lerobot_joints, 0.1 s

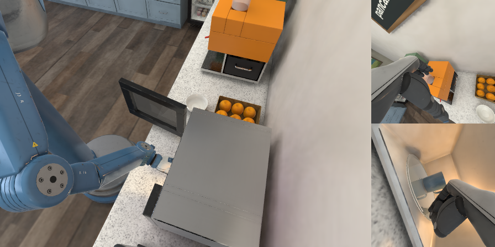R joints -10 57 -47 88 140 67 -82, 436 -672 68, 11 -63 -77, 90 -27 35, 0, tips 30 63 114, 24 71 178, 9 62 106, -14 57 94, -32 55 84. L joints 89 3 -66 77 48 -99 63, 821 -150 766, 0 0 -100, -100 0 0, 136, tips 22 16 175, 30 -149 177, 6 -149 178, -18 -150 173, -40 -147 146. Torso joints 853. Camera 280 -897 1017, 26 48 -84, 89 -45 2
{"right_j1.pos": -10.3, "right_j2.pos": 56.7, "right_j3.pos": -46.7, "right_j4.pos": 88.4, "right_j5.pos": 139.7, "right_j6.pos": 66.5, "right_j7.pos": -82.5, "right_grip.pos": 0, "right_thumb_x.pos": 30.3, "right_thumb_y.pos": 62.6, "right_thumb_z.pos": 114.3, "right_index_x.pos": 23.9, "right_index_y.pos": 70.7, "right_index_z.pos": 177.7, "right_middle_x.pos": 8.8, "right_middle_y.pos": 61.8, "right_middle_z.pos": 105.6, "right_ring_x.pos": -14.3, "right_ring_y.pos": 56.6, "right_ring_z.pos": 93.8, "right_little_x.pos": -31.7, "right_little_y.pos": 55.3, "right_little_z.pos": 84.3, "left_j1.pos": 89.1, "left_j2.pos": 2.8, "left_j3.pos": -66.0, "left_j4.pos": 77.4, "left_j5.pos": 47.8, "left_j6.pos": -98.8, "left_j7.pos": 62.8, "left_grip.pos": 100, "left_thumb_x.pos": 21.5, "left_thumb_y.pos": 15.5, "left_thumb_z.pos": 175.3, "left_index_x.pos": 29.9, "left_index_y.pos": -148.6, "left_index_z.pos": 176.9, "left_middle_x.pos": 5.7, "left_middle_y.pos": -149.1, "left_middle_z.pos": 177.9, "left_ring_x.pos": -17.7, "left_ring_y.pos": -149.9, "left_ring_z.pos": 172.6, "left_little_x.pos": -39.8, "left_little_y.pos": -147.1, "left_little_z.pos": 145.8, "t1.pos": 852.9}

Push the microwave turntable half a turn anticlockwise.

{"right_j1.pos": -10.0, "right_j2.pos": 57.0, "right_j3.pos": -46.4, "right_j4.pos": 87.1, "right_j5.pos": 141.8, "right_j6.pos": 65.5, "right_j7.pos": -83.4, "right_grip.pos": 0, "right_thumb_x.pos": 30.4, "right_thumb_y.pos": 62.6, "right_thumb_z.pos": 114.8, "right_index_x.pos": 25.2, "right_index_y.pos": 63.6, "right_index_z.pos": 175.7, "right_middle_x.pos": 8.8, "right_middle_y.pos": 61.6, "right_middle_z.pos": 106.0, "right_ring_x.pos": -14.3, "right_ring_y.pos": 56.6, "right_ring_z.pos": 93.7, "right_little_x.pos": -31.7, "right_little_y.pos": 55.3, "right_little_z.pos": 84.2, "left_j1.pos": 89.2, "left_j2.pos": 2.8, "left_j3.pos": -65.9, "left_j4.pos": 77.4, "left_j5.pos": 47.8, "left_j6.pos": -98.9, "left_j7.pos": 62.8, "left_grip.pos": 100, "left_thumb_x.pos": 21.5, "left_thumb_y.pos": 15.5, "left_thumb_z.pos": 175.3, "left_index_x.pos": 29.9, "left_index_y.pos": -148.6, "left_index_z.pos": 176.9, "left_middle_x.pos": 5.7, "left_middle_y.pos": -149.1, "left_middle_z.pos": 177.9, "left_ring_x.pos": -17.7, "left_ring_y.pos": -149.8, "left_ring_z.pos": 172.6, "left_little_x.pos": -39.8, "left_little_y.pos": -147.1, "left_little_z.pos": 145.8, "t1.pos": 852.5}
